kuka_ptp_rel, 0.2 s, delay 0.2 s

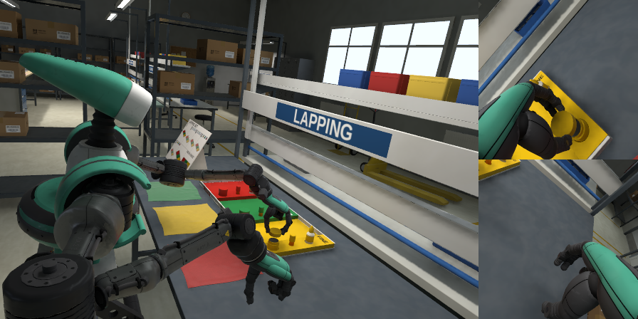R joints 92 112 -85 141 71 -59 37, 366 -358 995, 0 1 -100, 100 -4 0, 60, tips 15 9 124, 23 85 125, 7 84 125, -10 40 66, -22 39 60. L joints 70 17 -61 81 40 -75 36, 608 -8 946, 0 0 -100, -95 30 0, 36, tips 15 -20 124, 23 -71 126, 6 -71 125, -10 -43 56, -22 -41 51. Torso joints 263. Base. Camera -1 -888 1491, 43 86 -27, 90 -41 11

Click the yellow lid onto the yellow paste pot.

R: GRIP(60.1)
L: PTP_REL {A1 -0.48, A2 0.03, A3 -0.19, A4 0.00, A5 -0.37, A6 0.44, A7 0.14}
L: GRIP(21.8)
